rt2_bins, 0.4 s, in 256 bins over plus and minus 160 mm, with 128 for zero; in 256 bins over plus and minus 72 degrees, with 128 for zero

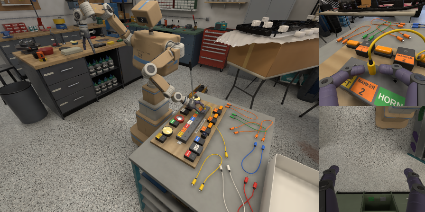R 430 -291 1222, 2 0 -100, 0 100 0, 126, tips 0 -74 146, 0 74 147. L 113 615 892, -51 77 -38, 85 53 -7, 23, tips 0 20 130, 0 -19 130. Base. Camera 971 886 1551, -61 -51 -60, -64 77 0

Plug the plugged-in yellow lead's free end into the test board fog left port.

0 128 128 128 128 128 128 0 128 128 128 128 128 128 145 103 171 128 128 128 209 128 128 128 128 128 128 128 128 128
